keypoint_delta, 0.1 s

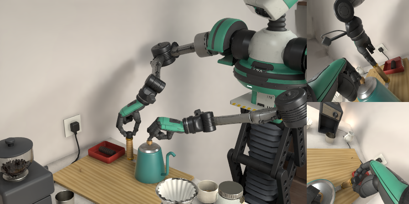R -102 647 1322, 1 100 -1, -100 0 -4, 17, tips 15 31 124, 24 64 125, 6 63 124, -10 43 56, -22 42 51. L -16 639 1251, -65 76 4, 76 65 -5, 0, tips 21 -44 80, 17 -51 125, 6 -44 75, -10 -40 66, -22 -39 60. Base. Camera 811, 0 37 93, 100 1 0

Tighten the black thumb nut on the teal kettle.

R498501500495499494505499508t500499500i500501500m500502500r500500500l500500500 L499507499502501500502501500t500499500i500502499m500500501r500500501l500500500 B500500500
